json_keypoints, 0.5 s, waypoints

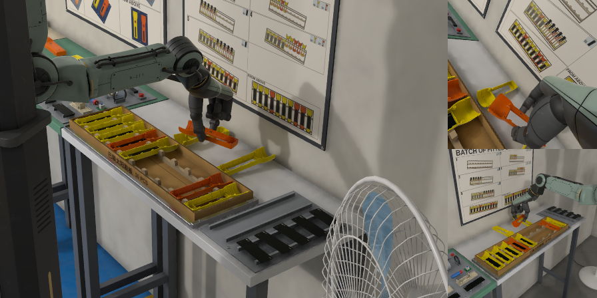R 463 -205 77, 0 -2 -100, 98 -20 0, 16, tips 19 31 148, 21 79 150, 9 54 76, -13 52 68. Base. Camera -1048 -807 870, 83 31 -46, 36 -93 2
{"arm": {"points": [463.0, -202.5, 196.5, 444.8, -201.8, 76.5, 480.2, -209.2, 76.6], "thumb": [19.4, 31.1, 148.4], "index": [20.7, 79.2, 149.5], "middle": [8.6, 53.7, 76.1], "ring": [-13.5, 51.9, 67.7]}, "base": [0.0, 0.0, 0.000]}

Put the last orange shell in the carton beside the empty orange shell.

{"arm": {"points": [435.1, -202.8, 196.0, 424.2, -199.3, 76.1, 438.8, -214.1, 76.1], "thumb": [20.3, 42.7, 145.6], "index": [22.3, 68.6, 146.7], "middle": [8.5, 53.2, 76.8], "ring": [-13.5, 52.0, 67.7]}, "base": [-0.1, 0.0, 0.000]}
